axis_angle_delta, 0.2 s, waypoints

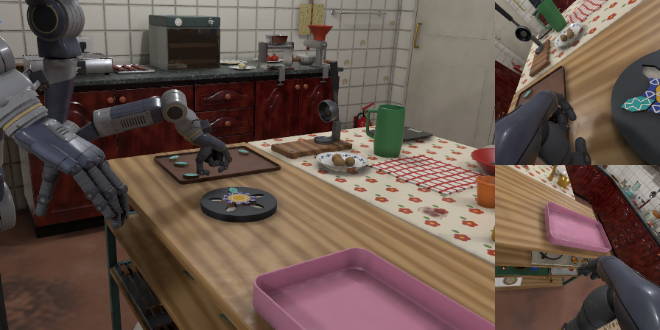R 352 -345 211, 0 0 -100, 100 0 0, 96, tips 15 -12 123, 21 106 124, 4 106 125, -13 107 122, -28 104 102. L 441 330 36, 0 0 -100, -71 -70 0, 17, tips 17 -24 106, 17 -70 107, 6 -43 74, -10 -40 65, -21 -38 59. Base. Camera 635 -970 497, -7 95 -31, 100 8 2

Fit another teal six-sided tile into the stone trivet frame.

right position: 0.0 0.0 0.0; rotation: -0.31 -0.95 0.01 0.1
left position: -2.9 3.5 0.0; rotation: 0.00 0.01 1.00 9.0; gripper: 1.8; thumb: 0.0 0.0 0.0; index: 0.0 0.0 0.0; middle: 0.0 0.0 -0.1; ring: 0.0 0.0 0.0; little: 0.0 -0.1 0.0
base: 0.0 0.0 0.0
